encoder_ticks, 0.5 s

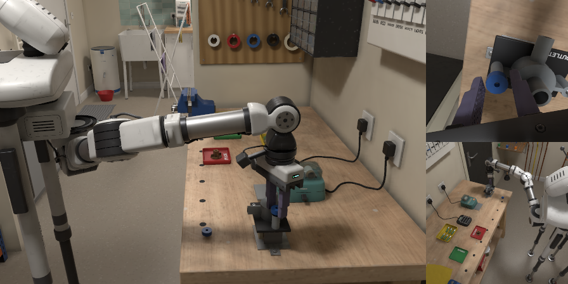R joints 72 116 -96 61 -64 98 153, 716 -396 118, 0 0 -100, -28 96 0, 33. Torso joints 522. Base. Camera 424 -1111 597, 18 91 -38, 98 -20 -1
2868,3371,956,2739,1318,3158,3787,33,522,0,0,2048

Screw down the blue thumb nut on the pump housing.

2869,3337,1015,2736,1264,3191,3151,33,522,0,0,2048
